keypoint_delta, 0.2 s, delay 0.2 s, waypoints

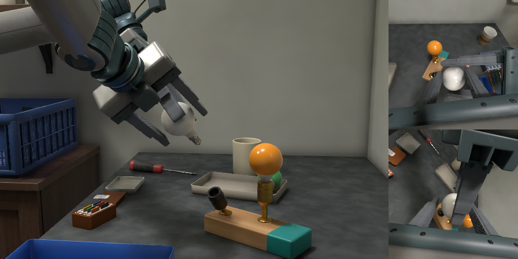R -25 127 795, 46 56 69, 78 -62 -2, 76. L -22 114 788, 55 74 -39, -27 -28 -92, 58. Camera 345, 0 17 98, 100 1 0

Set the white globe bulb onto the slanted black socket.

R500501500520484500482514501 L500500500503503508498497490
